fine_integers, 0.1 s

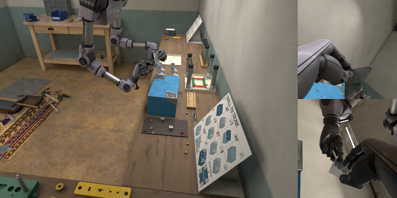R 335 -53 1036, 92 12 37, -33 76 56, 21, tips 15 29 124, 22 65 126, 5 64 125, -11 40 66, -27 38 59. L 375 7 1085, -1 -100 1, -90 0 -43, 0, tips 14 -40 124, 21 -50 125, 5 -51 125, -12 -42 56, -28 -39 51. Base. Camera 605 -1330 1623, -18 82 -55, 98 22 0
33511,-5323,103621,3101,11819,6830,2076,1464,2887,12449,2204,6482,12558,500,6445,12531,-1131,4018,6619,-2713,3801,5936,37518,656,108494,9447,-15242,15319,0,1434,-3997,12389,2063,-4987,12545,500,-5054,12450,-1168,-4191,5627,-2759,-3944,5137,0,0,0

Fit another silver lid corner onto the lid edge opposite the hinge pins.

31282,-5933,103191,2691,11395,6381,2057,1467,2898,12449,2240,6471,12561,500,6427,12556,-1137,4018,6630,-2747,3809,5872,38461,755,108552,9552,-15717,15638,0,1893,-7049,10773,1865,-3208,11756,500,-3676,11621,-1144,-4113,5672,-2735,-3952,5130,7,4,1
